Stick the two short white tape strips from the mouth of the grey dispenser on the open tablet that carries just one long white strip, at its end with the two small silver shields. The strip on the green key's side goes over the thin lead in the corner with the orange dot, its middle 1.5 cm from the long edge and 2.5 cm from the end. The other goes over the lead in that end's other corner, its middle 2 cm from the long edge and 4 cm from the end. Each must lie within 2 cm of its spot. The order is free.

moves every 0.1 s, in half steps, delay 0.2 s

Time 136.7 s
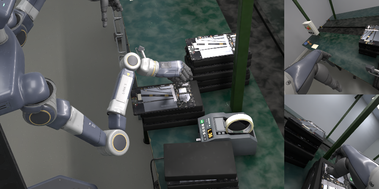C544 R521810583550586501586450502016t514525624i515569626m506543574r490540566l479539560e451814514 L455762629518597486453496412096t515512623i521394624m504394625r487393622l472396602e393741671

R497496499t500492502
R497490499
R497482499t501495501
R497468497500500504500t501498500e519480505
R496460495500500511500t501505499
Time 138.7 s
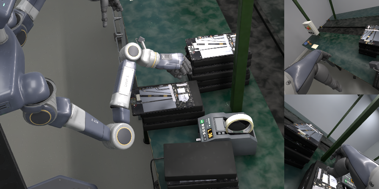C544 R520799581545590500589456505011t515528624i515565626m506543574r490540566l479539560e457808516 L455762629518597486453496412096t515512623i521394624m504394625r487393622l472396602e393741671

R501490482460470489500t500502500i501496499
R501492482455466487500t500506499i501492498m500500498r500500498l500500498e513486460
R501494482452464486500t500501500i500498500m500501500r499500500l501500500
R503496481452464486500t500504499i500497499m500500499r500500499l500500499
R502498480453464487500t500499501i499505501m500500501r500500501l500500501
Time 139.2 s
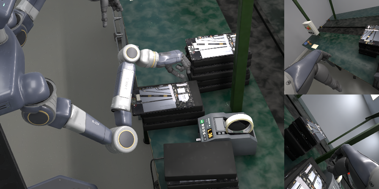C544 R521796576557580481577456547002t515533624i516557624m506543573r490540565l479539559e460805506 L455762629518597486453496412096t515512623i521394624m504394625r487393622l472396602e393741671

R500498480453464487500
R500500480452464486500e507476449
R501502478452464486500t500499500
R502502473451466488500
R499504472450466491500
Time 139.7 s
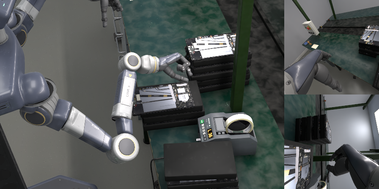C544 R522795571575560471549480585005t515532625i515561625m506544574r490540566l478539560e461800493 L455762628518597486453496412096t515512623i521394624m504394625r487393622l472396602e393741671

R498506470450466491500
R498508466450466491500e502456443
R499510461450466491500e500448444
R498510460449468492500
R497512458447468492500
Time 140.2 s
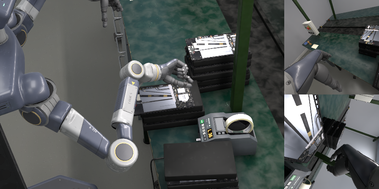C544 R523797562589538474518522596005t515532624i515561625m506544574r490540566l478539560e461789477 L455762628518597486453496412096t515512623i521394624m504394625r487393622l472396602e393741671

R497514458447468494500
R496518454447470494500
R496520450447472494500
R494520446446474495500
R494522446446474495500
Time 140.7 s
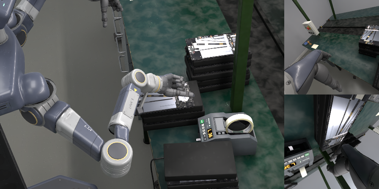C544 R523801550597522487495567574006t515532624i515561625m506544574r490540566l478539560e459773465 L455762628518597486453496412096t515512623i521394624m504394625r487393622l472396602e393741671

R492526447446474497500
R492528447447476499500
R493532449450476500500e493450490
R491536454454478500500e495456498
R490544461460484504500
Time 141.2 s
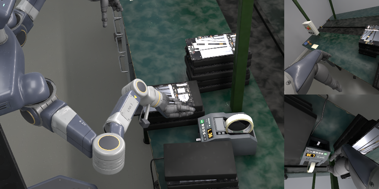C544 R521809535599517501484594529006t515532624i515561625m506544574r490540566l478539560e455758458 L455762628518597486453496412096t515512623i521394624m504394625r487393622l472396602e393740671

R490550467468488507500
R491550478478492509500
R488550488488498512500
R491544493493500509500
R491536495495502509500
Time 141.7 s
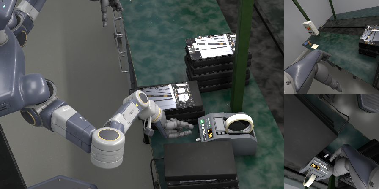C544 R519823527597525507475597501006t515532624i515561625m506544574r490540566l478539560e456755460 L455762628518597486453496412096t515512623i521394624m504394625r487393622l472396602e393741671

R492526497497502508500
R495518498498500505500
R496510500
R497504499
R497502499
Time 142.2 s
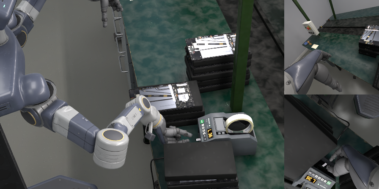C544 R517830527595530505470595498006t515532624i515561625m506544574r490540566l478539560e458758461 L455762628518597486453496412096t515512623i521394624m504394625r487393622l472396602e393741671

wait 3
R498498501
hold
R497498503
hold
R498498501
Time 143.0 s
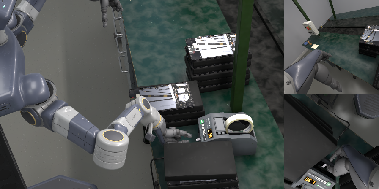C544 R517831527595530505470595498006t515532624i515561625m506544574r490540566l478539560e458758461 L455762628518597486453496412096t515512623i521394624m504394625r487393622l472396602e393741671

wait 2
R504504500
R513508501
R519510503
R521510504
R520506502
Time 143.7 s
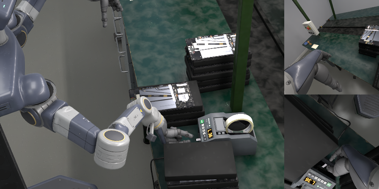C544 R520832527595530505470595499006t515532624i515561625m506544574r490540566l478539560e459759462 L455762628518597486453496412096t515512623i521394624m504394625r487393622l472396602e393741671

R518502501
R515500500
R511498500
R504498500
hold
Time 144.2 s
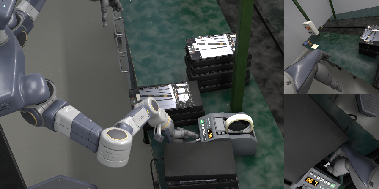C544 R526833527595530505470595498006t515532624i515561625m506544574r490540566l478539560e460760464 L455762628518597486453496412096t515512623i521394624m504394625r487393622l472396602e393741671

hold
Rt500504500i501496500
Rt500505500i501495500
Rt500505500i501495500
Rt500505500i500495500
Rt500505500i500495500
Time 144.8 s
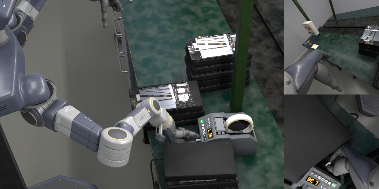C544 R526833527595530505470595499000t515535624i516558626m506544574r490540566l478539560e460760464 L455762628518597486453496412096t515512623i521394624m504394625r487393622l472396602e393741671

Ri501495500
Rt500501500
Rt500505498i501495498m500500499r500500499l501500499
Rt501510496i501491496m500500497r500500497l501500497
Rt501513495i501491495
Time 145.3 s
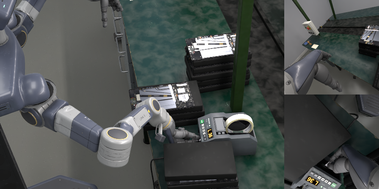C544 R526833527595530505470595499000t515538625i517553626m506543574r490540566l478539560e460760464 L455762628518597486453496412096t515512623i521394624m504394625r487393622l472396602e393741671

Rm500500497r500500497
R494498501i501491497m500500497r500500497l501500498
R489496500m500500497l501500498
R480494500m500500497r500500497l500500498
R470494500m500500497r500500497l500500498
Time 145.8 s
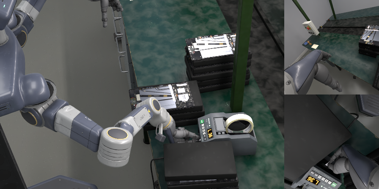C544 R526833527595530505470595498000t515540624i517552625m507544570r490540562l479539556e460760464 L455762628518597486453496412096t515512623i521394624m504394625r487393622l472396602e393741671

R463490496
R462490497i502490496m500500497r500501497l500501498
R476494499
hold
Rm500501498r500501499l500501499
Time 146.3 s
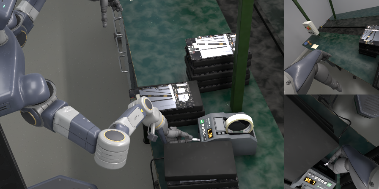C544 R518831527595530506470595499000t515541624i517552625m507544565r490540558l479540553e458759462 L455762628518597486453496412096t515512623i521394624m504394625r487393622l472396602e393741671

hold
R498496501t502508497i501493497
R501482502501500497500t500503499i500498499m500499501
R504464505504500494500t500499500i500501500r500499500l500499501
R505446507508500488500t500498500i500501500
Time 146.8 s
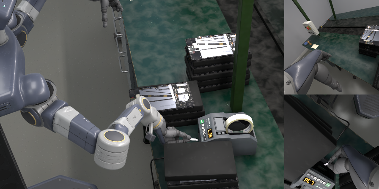C544 R518831527595530505470595499000t515541624i517552625m507545563r490541557l478541552e458759462 L455762628518597486453496412096t515512623i521394624m504394625r487393622l472396602e393741671

R507434512513502486500
R508428525527510486500e492492492
R508430538541518489500
R506442543549524492500
R502456545553526497500
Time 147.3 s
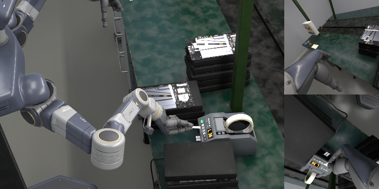C544 R520814532598519504481597516000t515539624i517553625m507544564r491540557l478540552e455756459 L455762628518597486453496412096t515512623i521394624m504394625r487393622l472396602e393741671

R500464546555526501500i500501500
R497470545553526501500
R497474543553526501500
R497476543554528503500t500501500
R495478539552530504500
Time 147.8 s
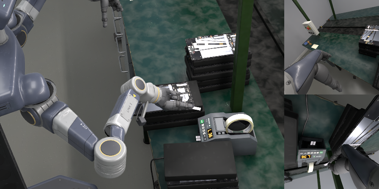C544 R521803544597519488493576565000t515539624i517554625m507544564r491540557l478540552e457772461 L455762628518597486453496412096t515512623i521394624m504394625r487393622l472396602e393741671

R493482535550530505500
R492484532550532505500
R490486528549534503500
R489488524547536504500e504546544
R488490523546538506500i500499500
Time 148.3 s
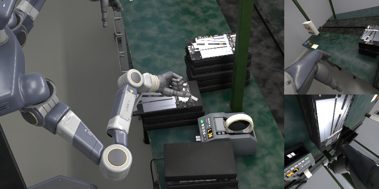C544 R520799553590534472515535592000t515540624i517554625m507544564r491540557l478540552e458789472 L455762628518597486453496412096t515512623i521394624m504394625r487393622l472396602e393741671

R486492519544538507500
R486494517544538507500
R486494513544540507500
R484496509543542510500
R482498508541542511500
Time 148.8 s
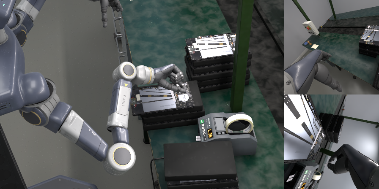C544 R516797559573556460552493585000t515539624i517554625m507544564r491540557l478540552e459800486 L455762628518597486453496412096t515512623i521394624m504394625r487393622l472396602e393741671

R481500506541542511500
R481502502541542511500e502512545
R482502499540542511500
R482502499538542512500
R481504497538540512500
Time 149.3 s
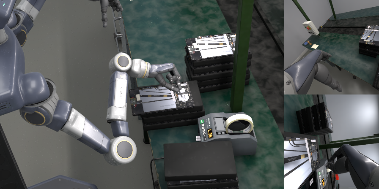C544 R511798560551577462580473554000t515539624i517554625m507544564r491540557l478540552e459805499 L455762629518597486453496412096t515512623i521394624m504394625r487393622l472396602e393741671

R481502497535538511500
R484502498533536510500
R486502497530532509500
R486502497525528509500
R486502497523524508500
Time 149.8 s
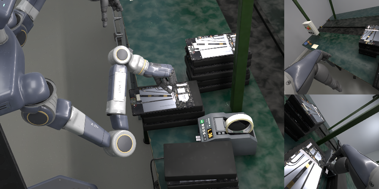C544 R505800560529593478596472507000t515539624i517554625m507544564r491540557l478540552e457808509 L455762629518597486453496412096t515512623i521394624m504394625r487393622l472396602e393741671

R488502498520522507500
R490500498518520506500e479520533
R492500497515516504500e462532549
R493502499512512503500e464528544
R495502498507510501500e476516530
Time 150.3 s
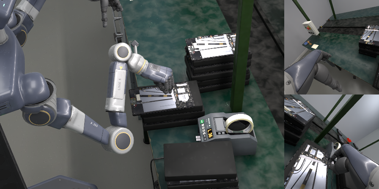C544 R502801560520598492596479482000t515539624i517554625m507544564r491540557l478540552e452813517 L455762628518597486453496412096t515512623i521394624m504394625r487393622l472396602e393741671

R497500497504506500500
R497500497i500499499
hold
hold
hold
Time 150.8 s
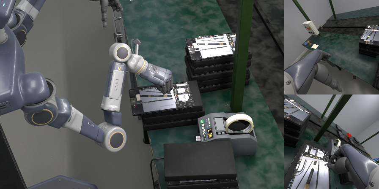C544 R502802560519598495595481477000t515539624i517553625m507544564r491540557l478540552e449815521 L455762629518597486453496412096t515512623i521394624m504394625r487393622l472396602e393741671

hold
hold
Rt500501500
R498498496
Ri500500501
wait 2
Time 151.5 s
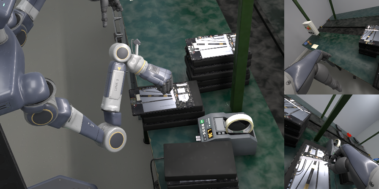C544 R502802560519598495595480477000t515540624i517553625m507544564r491540557l478540552e449815521 L455762629518597486453496412096t515512623i521394624m504394625r487393622l472396602e393741671

hold
hold
R505516496502500504500t500498500i500501499
R512530493503500507500
R519526489i500502499
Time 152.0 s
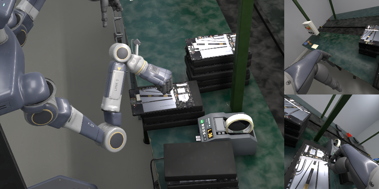C544 R502802560519598495595481477000t515540624i517554626m507544564r491540557l478540552e448816521 L455762629518597486453496412096t515512623i521394624m504394625r487393622l472396602e393741671

R524516490
R525512492499500498500
R525512493498500496500
R524510494499500492500
R522512495497500484500i499501501
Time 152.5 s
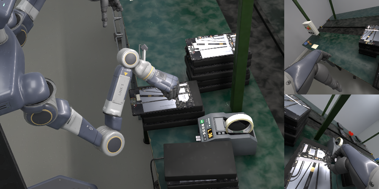C544 R508808558516599496596483477000t515538624i517555624m507544564r491540557l478540552e447818518 L455762629518597486453496412096t515512623i521394624m504394625r487393622l472396602e393741671

R516514497492500466500
R510516498489500455500
R503514501493500468500i500499500
R500512500497500488500
Ri501498500
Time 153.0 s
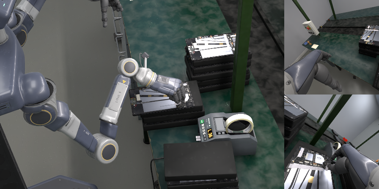C544 R514812557542590490588457479000t515539624i516557626m507544564r491540557l478540552e437824513 L455762628518597486453496412096t515512623i521394624m504394625r487393622l472396602e393741671

Rt500499500
R500504500
hold
Ri500499499
R499502498t500493501i499503499m500500501r500500501
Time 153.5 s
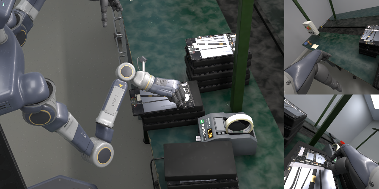C544 R514813557543589489587455479000t515540623i517556626m507544564r491540557l478540552e437825513 L455762629518597486453496412096t515512623i521394624m504394625r487393622l472396602e393741671

R503500497500500500500t500483502i498513499m500500502r500499502l501499502
R505500496501500497500t500480502i498516499m500500507r500500505l501498503
R505498496t501479501i498515499r500500504l501499505
R505496496499500498500t501478502i498515500m500500504r500500503
R506494498498500496500t501476503i498515501m500500502r499501504
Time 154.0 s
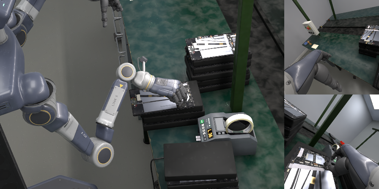C544 R515813557545589490586454479001t515536622i516561623m507543569r491540560l479539555e436825513 L455762629518597486453496412096t515512623i521394624m504394625r487393622l472396602e393741671

R504496498498500496500t500486503i499511502m500500503r499500504l500500503
R501502497499500498500t500503501i501495501m500500502r500500502l500500501
R499504498499500498500t500511499i502487500m500500498r500501498l500501498
Rt500514498i502485498r500500497l501500497
Rm500500497r500500497l501501497
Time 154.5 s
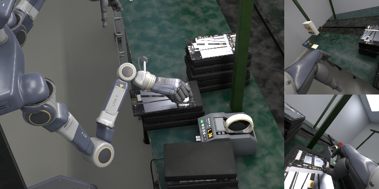C544 R517811557547587489585451480014t516527624i515570625m507543573r490540564l479539558e437825512 L455762629518597486453496412096t515512623i521394624m504394625r487393622l472396602e393741671

Rt499493501i499504501m500500502r500500502l500500502
Rr500500502
Rl500500502
R499496498t500495501m499500502r500500502l500500501
R499488498t500496501
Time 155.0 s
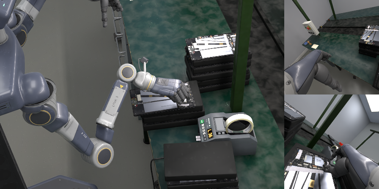C544 R517811557548587489585451480011t515529623i515568625m507543572r490540564l478539559e436825512 L455762629518597486453496412096t515512623i521394624m504394625r487393622l472396602e393741671

R497476499t500496501
R492464501t500499500
R487456501
R487462501t500501500
R489476500
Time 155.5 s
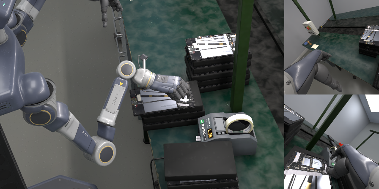C544 R516805557548587489585451480016t515524624i515569625m506543574r490540566l478539559e440822514 L455762629518597486453496412096t515512623i521394624m504394625r487393622l472396602e393741671

R494488501
R497496499
hold
hold
R512518493
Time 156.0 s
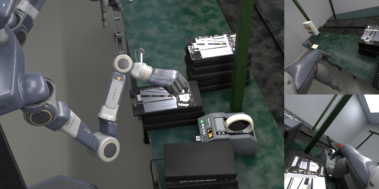C544 R514801557547587489585451480016t515525624i515569625m506543574r490540566l478539559e442821515 L455762629518597486453496412096t515512623i521394624m504394625r487393622l472396602e393741671

R523536488
R519538489
R508534494
R501524497
R497514499
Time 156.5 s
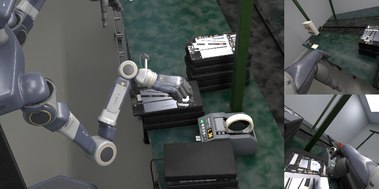C544 R518809556547587489585451480016t515525624i515569625m506543574r490540566l478539559e438824513 L455762628518597486453496412096t515512623i521394624m504394625r487393622l472396602e393741671

R497508499
hold
R499504498
Rt500497500
R499502498
R499500498t500496501
R499498498
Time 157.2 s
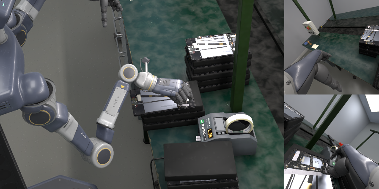C544 R518811556548587489585451480014t515527624i515569625m506543574r490540566l478539559e436825512 L455762629518597486453496412096t515512623i521394624m504394625r487393622l472396602e393741671

R499498498t500496501
R499498498
R497494499
R497488499
R497480499t500499500
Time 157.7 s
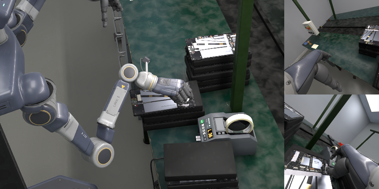C544 R518810556547587489585451480017t515524625i515569625m506543574r490540566l478539559e437825512 L455762629518597486453496412096t515512623i521394624m504394625r487393622l472396602e393741671

R494466501t500501500
R489458500t500502500
R491468499
R494482501
R496492500
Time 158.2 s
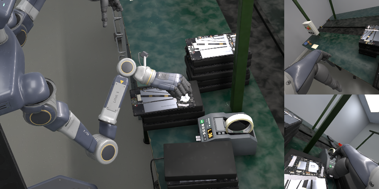C544 R517802556548587489585451480016t515525625i515569625m506543574r490540566l478539559e441822514 L455762629518597486453496412096t515512623i521394624m504394625r487393622l472396602e393741671

hold
hold
R491488493499498498500t500496500i500504500
R479476487500494496500t500487500i500513500
R471466482499492492500t500479500i500520500
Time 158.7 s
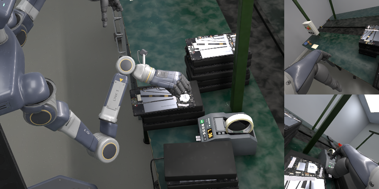C544 R516801556548587489585451480017t515525625i515569625m506543574r490540566l478539559e442822515 L455762629518597486453496412096t515512623i521394624m504394625r487393622l472396602e393741671

R467460479498490490500t500474500i500525500
R466458477499490492500t500474498i500522499e497504482
R467460479499490492500t500482498i500517498
R471464482499490492500
R473468483499492492500
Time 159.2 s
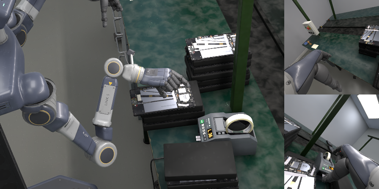C544 R508790551556583493582444489067t515491624i515602625m506543574r490540566l478539559e439823511 L455762628518597486453496412096t515512623i521394624m504394625r487393622l472396602e393741671

R476472484499494494500
R479476487500494496500
R485480489500496496500
R487484490498496496500
R491492495499498498500
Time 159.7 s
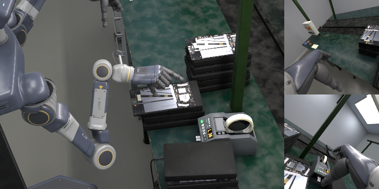C544 R502783547561579496579439494072t515488623i515606624m506543574r490540566l478539559e439824509 L455762628518597486453496412096t515512623i521394624m504394625r487393622l472396602e393741671

hold
hold
hold
hold
hold
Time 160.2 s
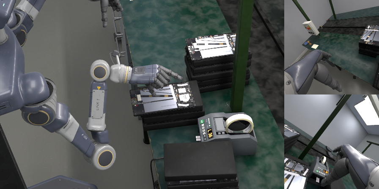C544 R501782547562579496579438495072t515488623i515606624m506543574r490540566l478539559e439824509 L455762629518597486453496412096t515512623i521394624m504394625r487393622l472396602e393741671

hold
hold
hold
hold
hold
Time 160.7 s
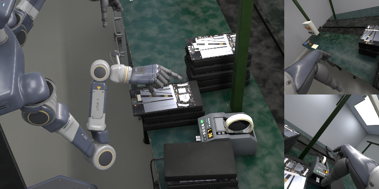C544 R501782547562579496579438495072t515488623i515606624m506543574r490540566l478539559e439824509 L455762628518597486453496412096t515512623i521394624m504394625r487393622l472396602e393741671

done
